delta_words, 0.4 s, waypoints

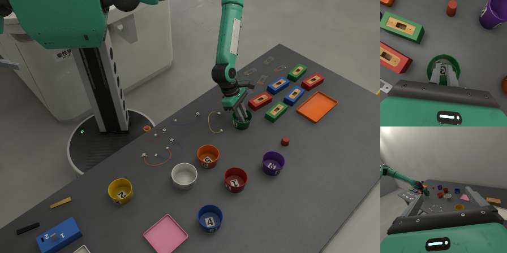R -531 596 685, 98 7 -18, -18 -1 -98, 110. L 199 967 867, 41 87 -27, -56 1 -83, 17. Camera 1010, -1 76 65, 100 1 0

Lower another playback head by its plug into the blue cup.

R left 1 away 1 tipaway 0 L left 38 up 63 away 26 tipaway 0 open 9
